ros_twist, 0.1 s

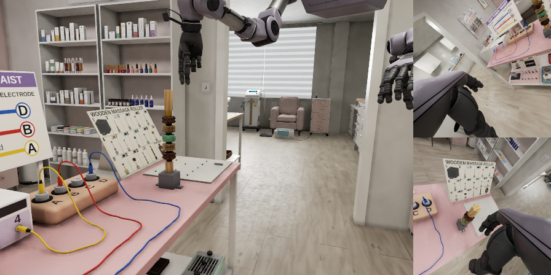R 589 -199 1162, 18 32 -93, -46 -81 -37, 60, tips 15 9 124, 24 84 126, 5 85 125, -11 40 66, -27 38 59. L 292 316 1098, 20 14 -97, -97 19 -17, 96, tips 15 12 123, 26 -105 124, 5 -106 125, -16 -106 122, -40 -102 103. Base. Camera 1165 587 1141, -63 -75 -18, -77 64 1

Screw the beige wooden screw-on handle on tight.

finished: true
